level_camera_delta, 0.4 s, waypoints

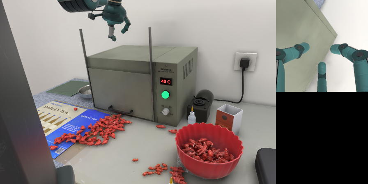R -104 84 908, -6 70 72, 33 -66 67, 46, tips 0 -37 153, 24 14 153, -24 14 153. Camera 441, -3 40 92, 100 7 0

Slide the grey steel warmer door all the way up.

R490505475512527517461t500520494i478488490m522488490
